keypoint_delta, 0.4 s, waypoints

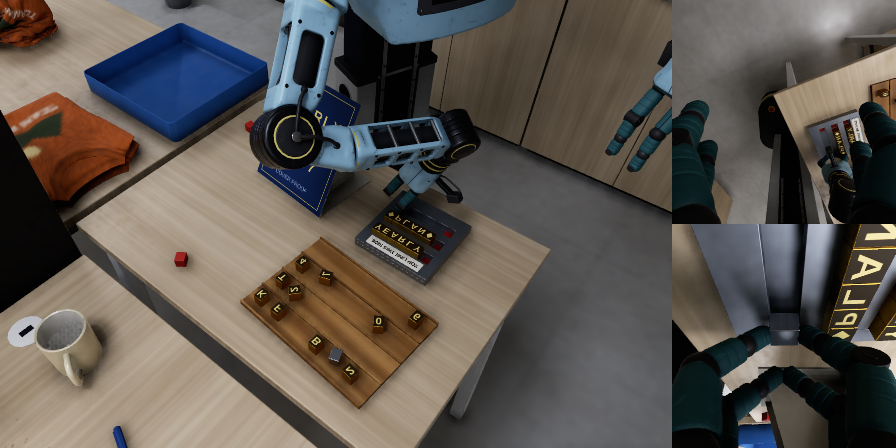R 128 789 784, -35 91 24, -63 -4 -78, 16, tips 19 -16 131, 19 17 131, -19 5 127, -19 -7 128. L 442 475 580, 0 100 0, -88 0 -48, 112, tips 19 66 131, 19 -66 131, -19 -66 131, -19 66 131. Base. Camera 836, 0 75 67, 100 0 0

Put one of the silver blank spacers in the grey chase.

R495502498495499494513502516t500511496i500481492m500493497r500506497 L500500500501500500501500500 B500500500
